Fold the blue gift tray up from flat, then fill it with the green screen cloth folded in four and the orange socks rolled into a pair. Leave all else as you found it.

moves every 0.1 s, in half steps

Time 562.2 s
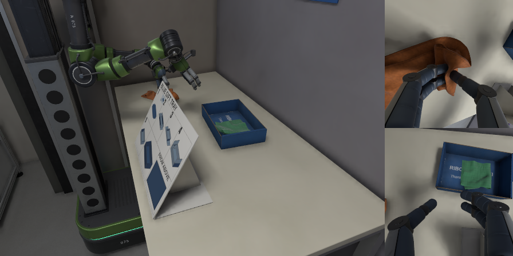C532 R497606514547587516545491411042t500470645i512529647m488529646e396577485 L458642577530587460552450431002t500509644i512491645m488491645e355576585

L481508521476490480500
L481510522476490480500
L481512522478488481500
L481514522479488481500
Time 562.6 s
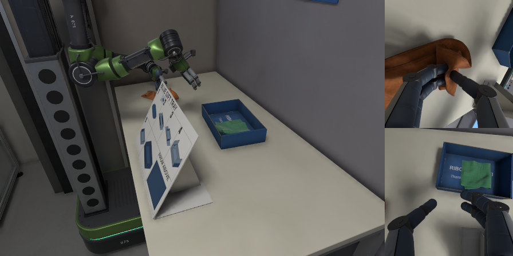C532 R497606514547587516545491411042t500470645i512529647m488529646e396577485 L456644580541577451550436441002t500509644i512491645m488491645e355576581

L484512517483490484500
L489510514488492489500
hold
hold
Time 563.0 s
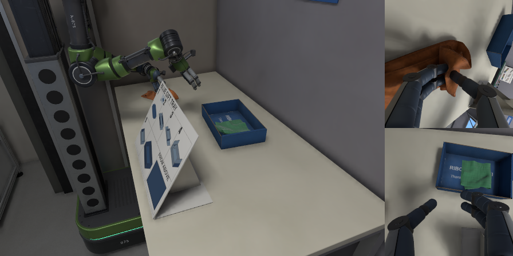C532 R497606514547587516545491411042t500470645i512529647m488529646e396577485 L454645582547571448548430447002t500509644i512491645m488491645e356576580

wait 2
L498496500498500500500
L496494499498500498500
L496488499497498495500
L496482499495496495500
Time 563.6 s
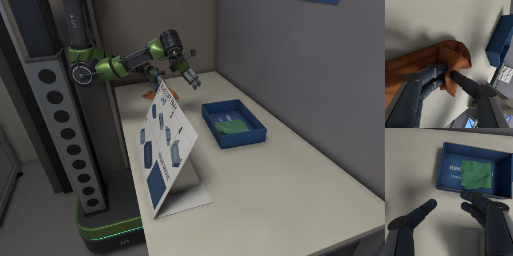C532 R497606514547587516545491411042t500470645i512529647m488529646e396577485 L454645583548570448548429448002t500509644i512491645m488491645e356576580

L497478497493494494500
L497476497491494492500
L497478497491492492500
L494484501491492492500
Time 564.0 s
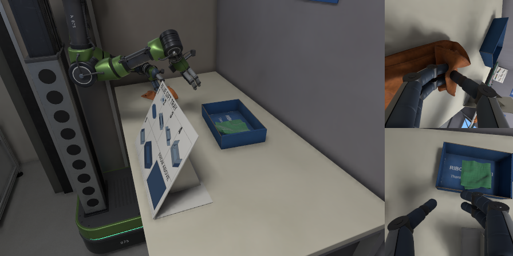C532 R497606514547587516545491411042t500470645i512529647m488529646e396577485 L454642582552567447547426452002t500509644i512491645m488491645e354575578

L491494502493492492500
L487506503493492492500
L487514503497492495500
L487520503500494500500
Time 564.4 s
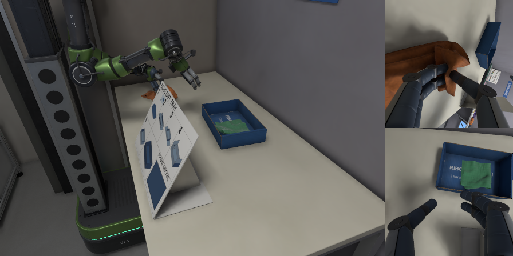C532 R497606514547587516545491411042t500470645i512529647m488529646e396577485 L453641583557563447546422457002t500509644i512491645m488491645e353575576

L489520504
L490520506503498503500
L493516505502498502500
L495512505502498502500
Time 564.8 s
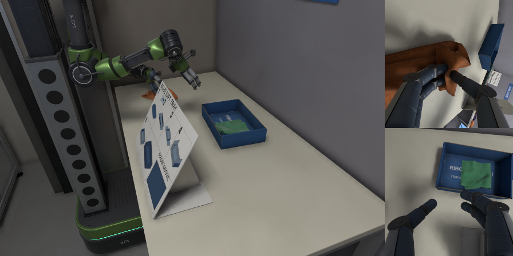C532 R497606514547587516545491411042t500470645i512529647m488529646e396577485 L451644583557564448547423457002t500509644i512491645m488491645e354575576

hold
hold
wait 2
L496498499t500491496i500507497m500507497
L496498501t500499499i500500499m500500499
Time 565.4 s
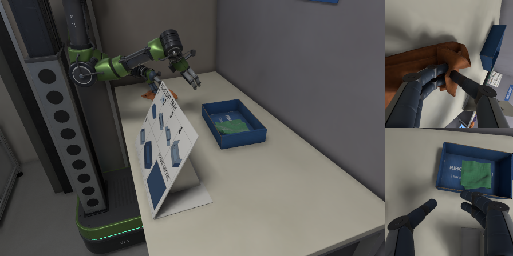C532 R497606514547587516545491411042t500470645i512529647m488529646e396577485 L451645584557565449548424457002t500509644i512491645m488491645e354575576

L493498503500502500500t500508501i500492501m500492501
L493500505500504500500t500511501i500489501m500489501
L493500505500506500500t500512501i500490501m500489501
L495500505500506500500t500507501i500495501m500494501
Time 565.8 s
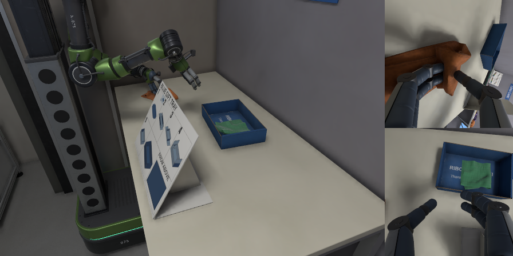C532 R497606514547587516545491411042t500470645i512529647m488529646e396577485 L450645584556565449548424457017t500517645i512483646m488483646e354575576

L496498501502506500500t500502500m500498500
L498494500503506503500
L498492498505504505500t500499500
L500490498507502508500
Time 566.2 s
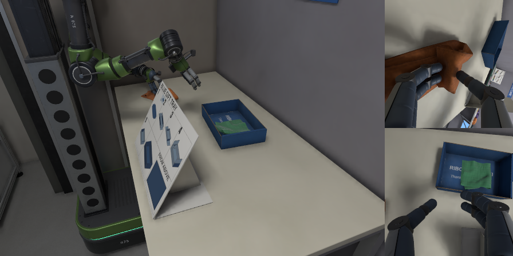C532 R497606514547587516545491411042t500470645i512529647m488529646e396577485 L450645585554566447547425454025t500521645i512480647m488480646e355575576

L498492500510502510500
L493494503515500516500
L490496508519500518500
L485498511522500521500
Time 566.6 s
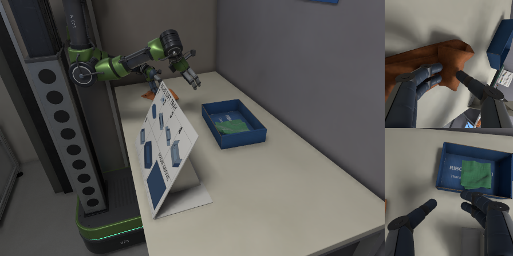C532 R497606514547587516545491411042t500470645i512529647m488529646e396577485 L449644585549573452552432449024t500521645i512480647m488480646e352574575

L483498513524500523500
L483498511525500526500
L485496511527500528500
L488494510531500529500
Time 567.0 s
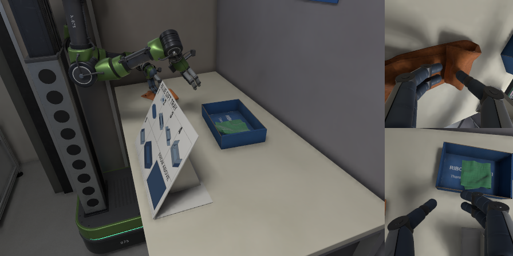C532 R497606514547587516545491411042t500470645i512529647m488529646e396577485 L447644587538584462560446441024t500521645i512480647m488480646e349573575

L490492506532500531500
L493488505534500534500
L498484502535500536500
L503482497535500536500
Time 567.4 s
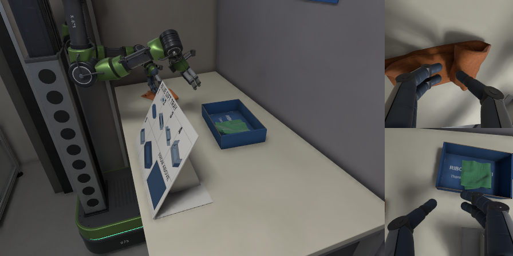C532 R497606514547587516545491411042t500470645i512529647m488529646e396577485 L445643588521595478568469433024t500521645i512480647m488480646e345573578

L508480493537500537500
L510478490536500534500
L508482491526498524500
L505488495515498514500
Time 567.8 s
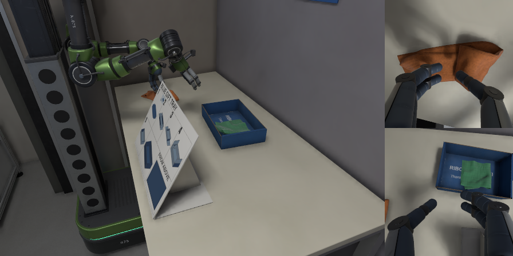C532 R497606514547587516545491411042t500470645i512529647m488529646e396577485 L446641588503600496571495430024t500521645i512480647m488480646e348574586

hold
hold
hold
hold
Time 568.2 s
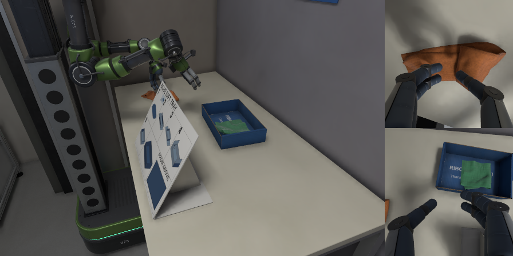C532 R497606514547587516545491411042t500470645i512529647m488529646e396577485 L446640587501600499571499430024t500521645i512480647m488480646e348575587

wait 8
L491500502500498500500t500501500
L482502506500494500500
L463504512500488500500
L445506519502482502500
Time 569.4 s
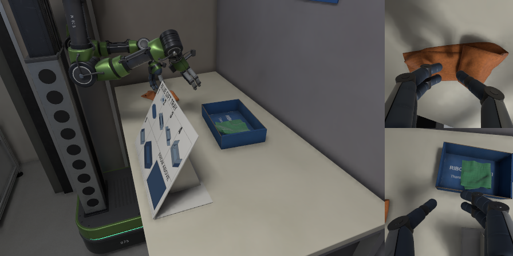C532 R497606514547587516545491411042t500470645i512529647m488529646e396577485 L444640588501600499573499432025t500522645i512480647m488480646e346574586

L431510524502476502500
L431516524502476502500
L442532520502480500500
L458548514502486500500
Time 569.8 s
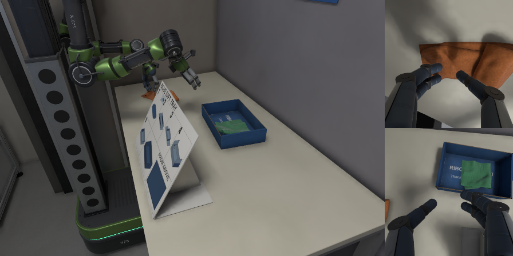C532 R497606514547587516545491411042t500470645i512529647m488529646e396577485 L434643592500600500581500441025t500522645i512480647m488480646e338571582

L476550509
L487542505
L493524503
hold
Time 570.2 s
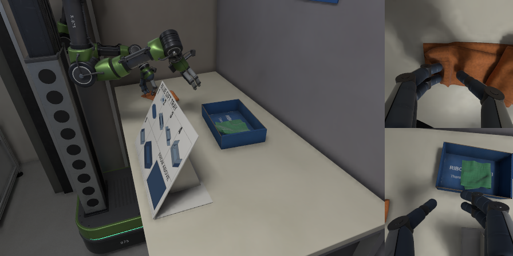C532 R497606514547587516545491411042t500470645i512529647m488529646e396577485 L431650593500600500583500444025t500522645i512480647m488480646e337570580

hold
hold
hold
L498502500
L498504500
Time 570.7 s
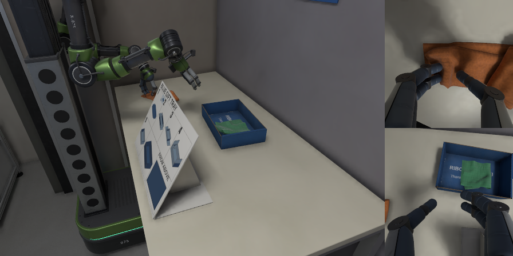C532 R497606514547587516545491411042t500470645i512529647m488529646e396577485 L431650593500600501583500444025t500522645i512480647m488480646e337570580

L498506500
L500506500
L500506500
L498506500
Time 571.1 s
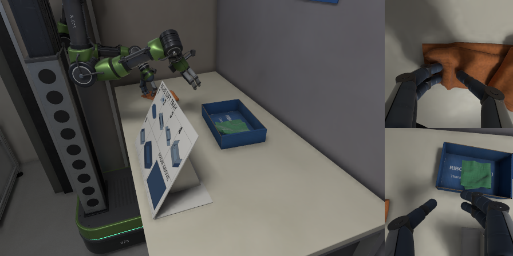C532 R497606514547587516545491411042t500470645i512529647m488529646e396577485 L431651593500600501583500444025t500522645i512480647m488480646e337571581

Li500499500
L498504500t500500501
Li500499500m500499501
hold
Li500499500
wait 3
Lt500494500i500504500m500505500
hold
Lm500505500
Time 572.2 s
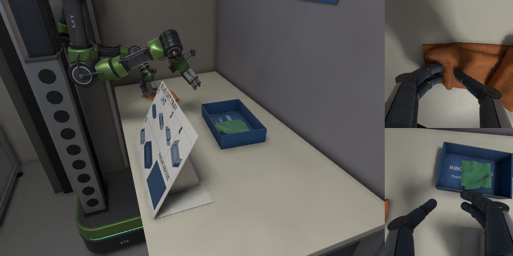C532 R497606514547587516545491411042t500470645i512529647m488529646e396577485 L431651593500600500583500444019t500518646i512482646m488482647e337571581

Lt500495500i500504500m500505500
Lt500495500i500504500m500505500
Lt500495500i500504500m500505500
Lt500494500i500504500m500505500
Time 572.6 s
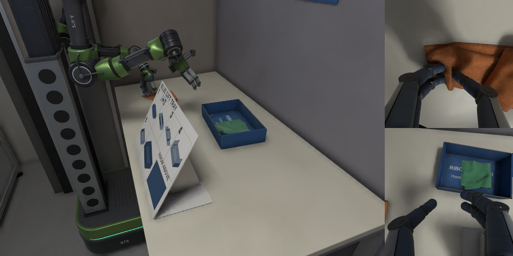C532 R497606514547587516545491411042t500470645i512529647m488529646e396577485 L431651593500600500583500444010t500513646i512485646m488487647e337571581

Lt500494500i500504500m500505500
Lt500494500i500504501m500506500
Lt500499499i500505500m500506499
Li500505500m500507499
Li500506499m500507499
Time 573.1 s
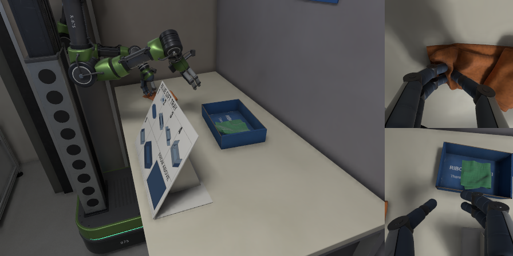C532 R497606514547587516545491411042t500470645i512529647m488529646e396577485 L431651593500600501583500444004t500512646i512490647m488492648e337571581

L498504500i500506499m500507499
Li500506500m500501499
Lt500499500
Li500506500
Lt500497499i500502499m500503499
Lt500494497i500504497m500506498
Lt500490496i500507496m500509497
Lt500490496
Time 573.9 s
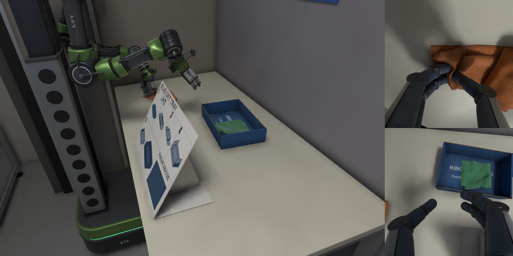C532 R497606514547587516545491411042t500470645i512529647m488529646e396577485 L431651593500600501583500444000t500511645i512494646m488494647e337571581

hold
hold
hold
L498504500
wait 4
L498506500
hold
L498504500
hold
hold
hold
L498498500t500487494i500510496m500510495
L498494500t500485493i500512495m500512494
L498486500t500485493
L498474500m500512495
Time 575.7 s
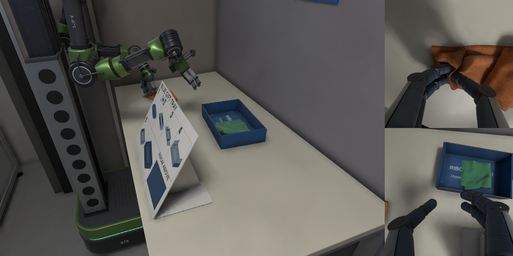C532 R497606514547587516545491411042t500470645i512529647m488529646e396577485 L431651593500600501583500444000t500511645i512495646m488495646e337570581

L498466500
L498460500
L500460500
L500460500
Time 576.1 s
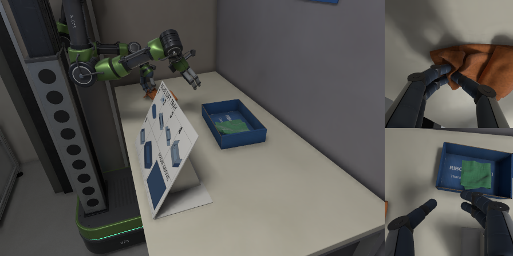C532 R497606514547587516545491411042t500470645i512529647m488529646e396577485 L431645593500600501583500444000t500511645i512496646m488495647e336570580

L500468500
L500476500
L498486500
hold
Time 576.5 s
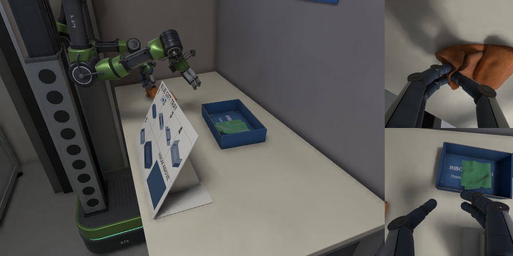C532 R497606514547587516545491411042t500470645i512529647m488529646e396577485 L431641593500600500583500444000t500511645i512496646m488495647e335570580

hold
hold
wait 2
R498496500 L500496500
R498484500e500484500 L500484500e500486500
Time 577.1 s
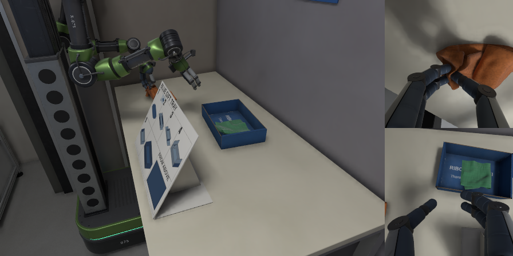C532 R497606514547587516545491411042t500470645i512529647m488529646e396577485 L431640593500600500583500444000t500511645i512496646m488495647e335570580

R498466500e500466500 L500466500e500468500
R500446500e502450500 L498448500e500450500
R498432500e504442501 L498432500e498442500
R498430500e504442501 L498430500e498440500
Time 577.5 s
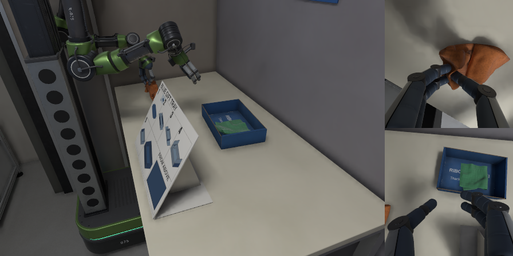C532 R497597514547587516545491411042t500470645i512529647m488529646e396571485 L431632593500600500583500444000t500511645i512496646m488495647e335564580

R498436500e502442500 L498436500e500442500
R500440500e500442500 L498440500e500442500
R500442500e500442500 L498442500e500442500
R500442500e500442500 L500442500e500442500
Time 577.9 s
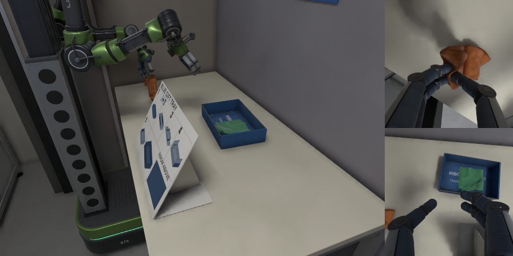C532 R497588514547587516545491411042t500470645i512529647m488529646e396562485 L431623593500600501583500444000t500511645i512496646m488495647e335554580

R498448500e498442500 L500448500e502442500
R498460500e496448499 L498460500e502448500
L498478500
hold
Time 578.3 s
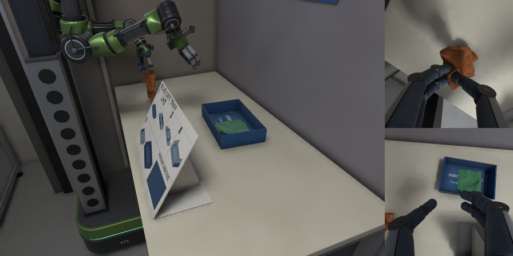C532 R497582514547587516545491411042t500470645i512529647m488529646e396554485 L431617593500600501583500444000t500511645i512496646m488495647e335546580

hold
hold
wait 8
L502494502502502500500
L504486509506504499500
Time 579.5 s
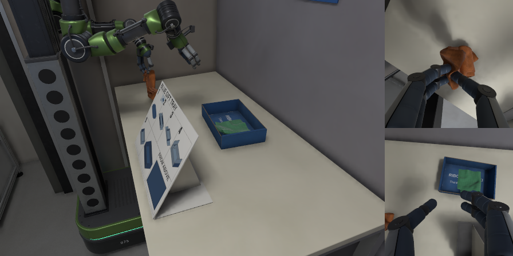C532 R497582514547587516545491411042t500470645i512529647m488529646e396554485 L431617593500600501583500444000t500511645i512496646m488495647e335546580

L512472519513512499500
L518460529517518498500
L523450536521522496500
L524446540525524497500
